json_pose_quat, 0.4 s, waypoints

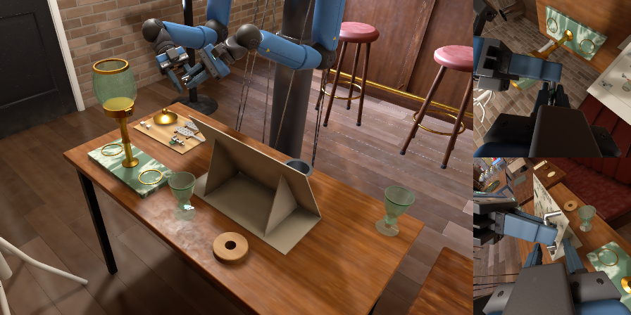R 484 -6 1056, 11 82 -57, 94 -27 -20, 44. L 495 16 1081, 66 -49 -57, 11 81 -57, 16. Base. Camera 1165 813 1551, -60 -53 -59, -67 74 2
{"right": {"position": [0.484, -0.006, 1.056], "rotation": [0.346, -0.732, -0.497, -0.313], "gripper": 0.044}, "left": {"position": [0.495, 0.016, 1.081], "rotation": [0.355, -0.057, 0.883, -0.301], "gripper": 0.016}, "base": [0.000, 0.000, 0.000]}

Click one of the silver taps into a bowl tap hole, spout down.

{"right": {"position": [0.480, -0.033, 1.074], "rotation": [0.346, -0.732, -0.498, -0.310]}, "left": {"position": [0.479, 0.029, 1.096], "gripper": 0.008}}
